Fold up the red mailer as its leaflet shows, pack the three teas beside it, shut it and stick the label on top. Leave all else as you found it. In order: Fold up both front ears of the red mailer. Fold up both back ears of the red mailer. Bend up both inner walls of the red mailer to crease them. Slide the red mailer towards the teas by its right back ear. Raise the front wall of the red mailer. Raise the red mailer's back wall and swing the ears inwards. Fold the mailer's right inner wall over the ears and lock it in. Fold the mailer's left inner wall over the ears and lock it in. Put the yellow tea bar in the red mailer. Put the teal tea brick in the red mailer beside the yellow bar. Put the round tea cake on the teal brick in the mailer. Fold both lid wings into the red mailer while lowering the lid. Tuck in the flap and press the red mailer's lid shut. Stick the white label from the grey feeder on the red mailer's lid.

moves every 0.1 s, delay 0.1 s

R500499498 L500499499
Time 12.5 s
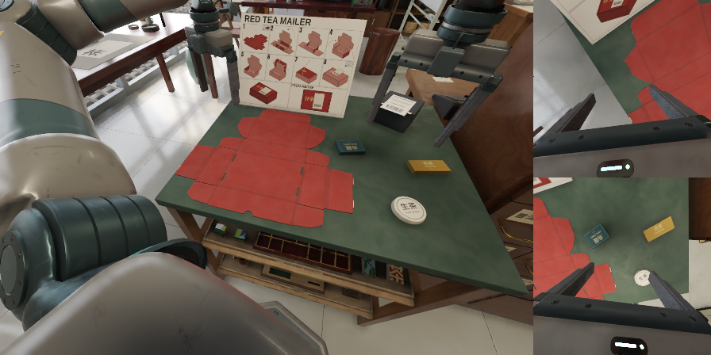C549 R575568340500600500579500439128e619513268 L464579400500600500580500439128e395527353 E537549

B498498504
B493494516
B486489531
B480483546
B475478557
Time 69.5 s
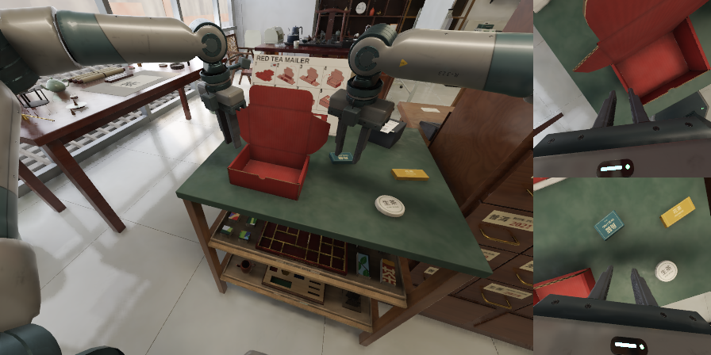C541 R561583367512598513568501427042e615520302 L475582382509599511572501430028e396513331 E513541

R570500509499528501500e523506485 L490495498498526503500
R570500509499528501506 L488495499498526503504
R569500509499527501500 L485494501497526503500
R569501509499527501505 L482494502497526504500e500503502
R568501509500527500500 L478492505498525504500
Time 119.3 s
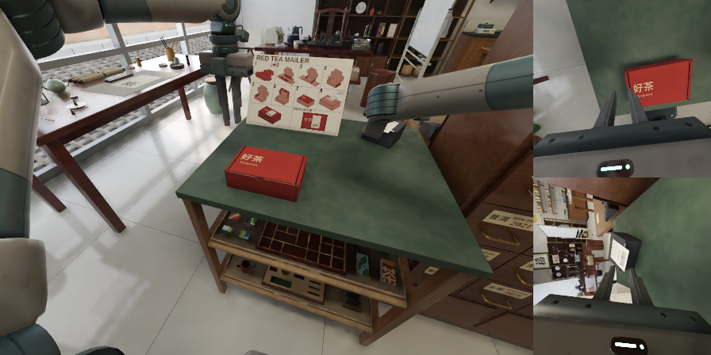C541 R598578409546550574466586463032e616512297 L475567390499600497595500468026e415500331 E513541

R504507503
hold
hold
hold
R501504504503500498500
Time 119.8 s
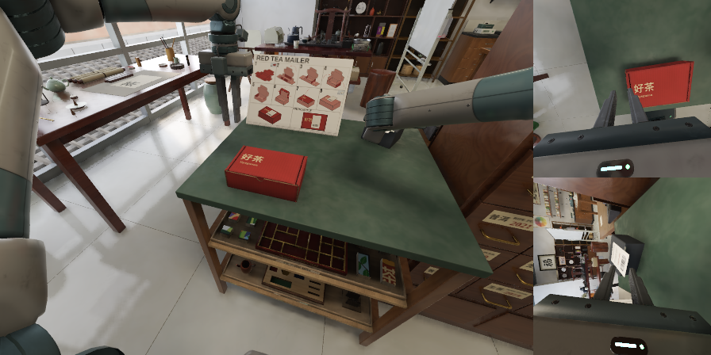C541 R601581412548547574467588466032e616516299 L475567391499600497595500469026e416499331 E513541

R502509509506500497500
R506513514
R510514517
R513511519
R513509518
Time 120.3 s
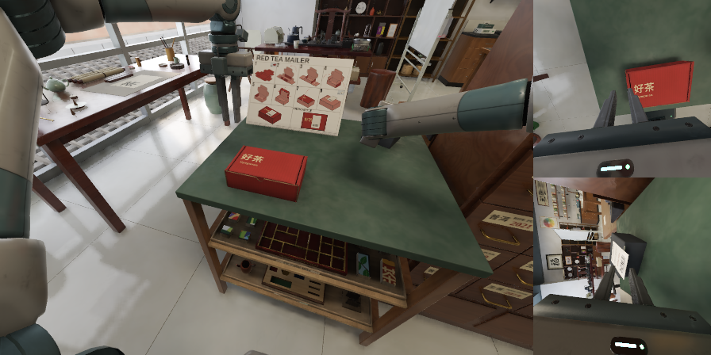C541 R602585416549542577469590470032e615520302 L475567391499600497595500469026e416499331 E513541

R509504512
R504501505
hold
hold
R500499499501500500468
Re496499502
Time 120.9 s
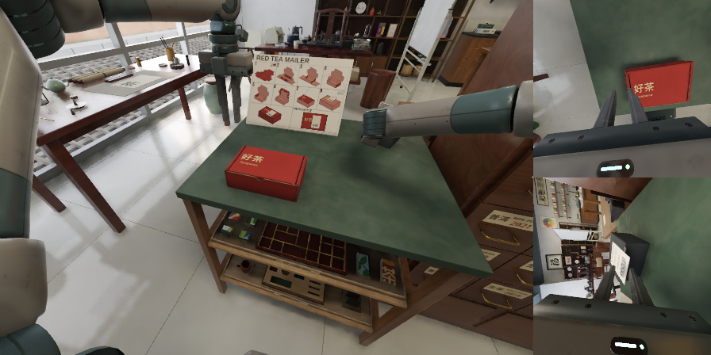C541 R606588421549542577469590470032e615524304 L475567390499600497595500469026e416499331 E513541

hold
hold
R499495497499500500500
R497483496
R494465493
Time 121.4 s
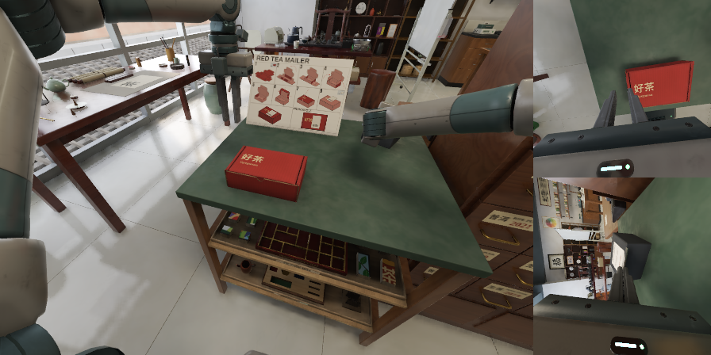C541 R606587422549540577470591471000e614523304 L475567391499600497595500469026e416500331 E513541

R489448490
R478447485500498500500
R463463477500495500500e495473490
R449481470500493500500e493478493
R442493466500492500500e491483496
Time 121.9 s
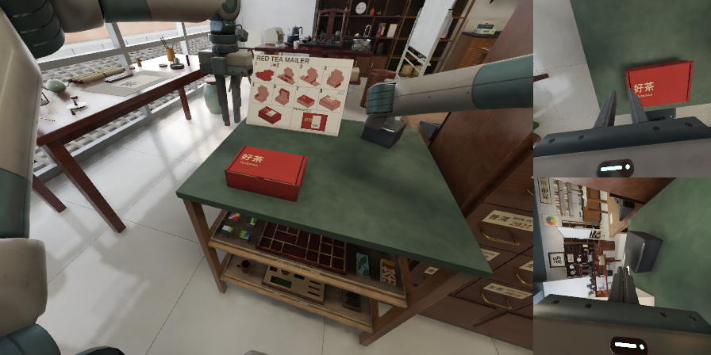C541 R599569417547541578471591470000e614512299 L475567390499600497595500469026e416499331 E513541

R440498464500492500500e489487500
R439500464500492500500e486489502
R438501464500491500500e483490504
R438501464500491500500e480491506
R439501464500491500500e478491507
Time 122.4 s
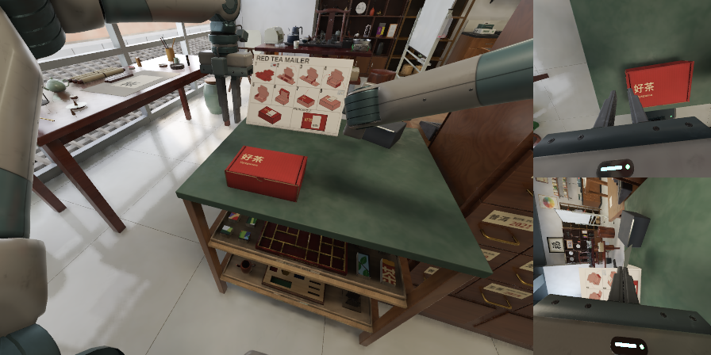C541 R573568402537541584475591467000e609505298 L475567391499600496595500469026e416500331 E513541

R439501464499492500500e474492509
R439501464499492500500e472492509
R439501464500492500500e469493510
R439501464500491500500e467493510
R439501463500491500500e465494510
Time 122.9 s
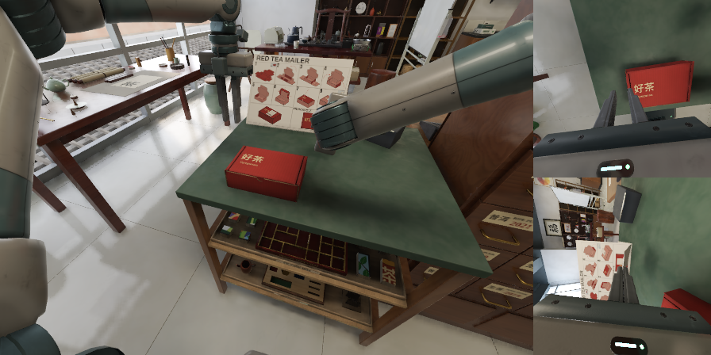C541 R546569387526541587480591464000e598500301 L475567391499600496595500469026e416500331 E513541

R439501463500492500500e463494510
R439501463500492501500e460495509
R439501464500492500500e458496509
R440502464500491500500e456497507
R448506469500492500500
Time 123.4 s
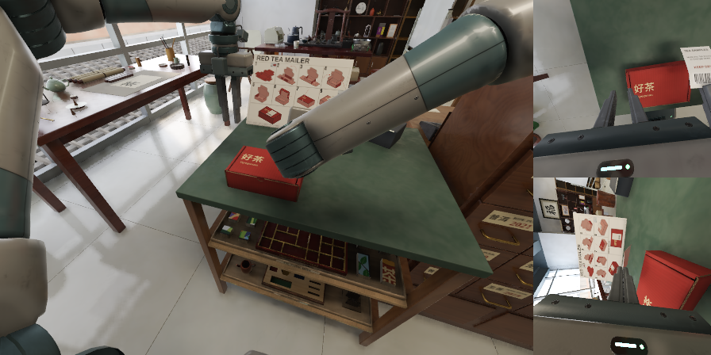C541 R519569371515541590484591461000e581497305 L475567391499600496595500469026e416500332 E513541

R463511477
R480512487500497500500
R492508494
hold
R501500499
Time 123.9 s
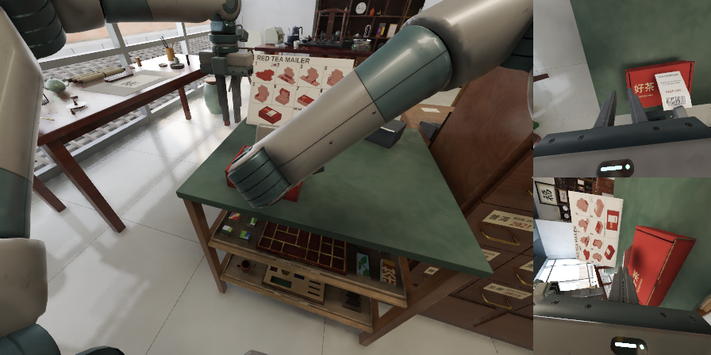C541 R503573362508541591488591460000e568498308 L475567391499600496595500469026e416500332 E513541

hold
hold
hold
R501505499499500501500 L513501494
R501512499 L526503489
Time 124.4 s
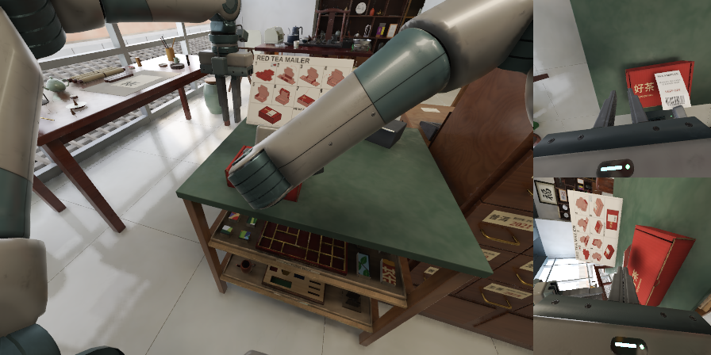C541 R503574362507541591488591460000e568498308 L475567391499600497595500469026e416500332 E513541

R501516497 L544506482
R501517496 L555509478500499500500e533496506
R500517494 L561511475e539496506
R499518493 L561515474e541498506
R498518492 L552527478
